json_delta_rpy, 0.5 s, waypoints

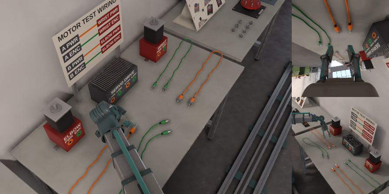R 593 -401 139, 2 -54 -84, 98 -16 13, 43. Base. Camera 111 112 1152, 37 -51 -77, -81 -58 0

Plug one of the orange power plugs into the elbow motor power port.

{"arm": {"position": {"x": -0.2, "y": 40.4, "z": -27.3}, "rotation": {"roll": -4.7, "pitch": 7.9, "yaw": 13.6}}, "base": {"forward": 0.0, "left": -0.1, "turn_left": 0.0}}
